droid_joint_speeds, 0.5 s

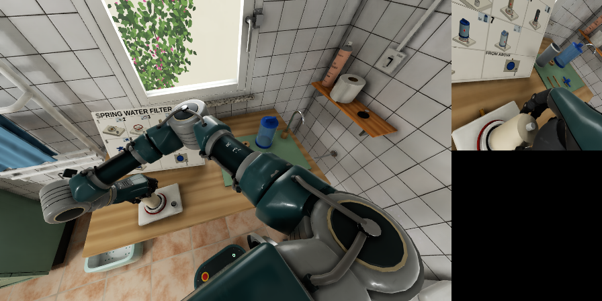R joints 82 -6 -101 88 73 -115 165, 436 107 136, 0 0 -100, 32 -95 0, 39, tips 10 19 124, 25 74 125, 6 72 125, -10 42 56, -22 41 51. Torso joints 804. Base. Head -31 53. Camera 116 -39 657, 51 -31 -80, -51 -86 0

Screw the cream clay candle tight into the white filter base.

[0.01, 0.01, -0.01, 0.04, -0.01, 0.01, -0.04, 0.58, -0.031, -0.046, 0.008, 0.003, 0.029, 0.006, 0.002, 0.022, 0.006, 0.000, 0.000, 0.000, 0.000, 0.000, 0.000, 0.000, -0.001, 0.000, 0.000, 0.00, 0.00]
